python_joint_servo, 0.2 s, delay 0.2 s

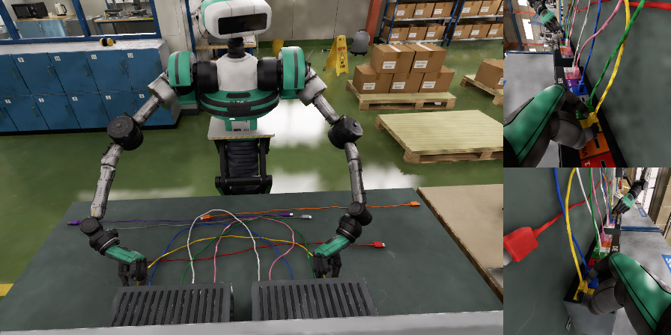R joints 63 42 -89 38 -18 50 18, 629 -320 44, 72 11 -68, -13 99 3, 5, tips 17 34 124, 17 63 125, 7 45 62, -11 43 56, -22 42 51. L joints 44 39 -50 58 112 -39 -129, 633 245 47, 71 -3 -70, 1 100 -3, 7, tips 19 -32 124, 15 -62 126, 7 -45 63, -10 -43 56, -22 -42 51. Torso joints 337. Base. Camera 1079 39 795, -81 0 -59, 2 100 -3
right.servo_j([1.095, 0.731, -1.550, 0.668, -0.315, 0.866, 0.319])
right.gripper.move(0.005)
right.move_thumb(0.017, 0.034, 0.124)
right.move_index(0.017, 0.063, 0.125)
right.move_middle(0.007, 0.045, 0.062)
right.move_ring(-0.011, 0.043, 0.056)
right.move_little(-0.022, 0.042, 0.051)
left.servo_j([0.760, 0.681, -0.871, 1.015, 1.959, -0.676, -2.251])
left.gripper.move(0.007)
left.move_thumb(0.019, -0.032, 0.124)
left.move_index(0.015, -0.062, 0.126)
left.move_middle(0.007, -0.045, 0.063)
left.move_ring(-0.010, -0.043, 0.056)
left.move_little(-0.022, -0.042, 0.051)
torso.move(0.337)
base.move(0.000, 0.000, 0.000)

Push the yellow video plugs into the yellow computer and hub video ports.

right.servo_j([1.113, 0.654, -1.553, 0.536, -0.324, 0.932, 0.298])
right.gripper.move(0.000)
right.move_thumb(0.020, 0.070, 0.105)
right.move_index(0.023, 0.026, 0.105)
right.move_ring(-0.011, 0.044, 0.055)
right.move_little(-0.021, 0.041, 0.051)
left.servo_j([0.760, 0.679, -0.870, 1.011, 1.962, -0.680, -2.253])
left.gripper.move(0.000)
left.move_thumb(0.023, -0.049, 0.118)
left.move_index(0.018, -0.045, 0.119)
left.move_ring(-0.010, -0.043, 0.055)
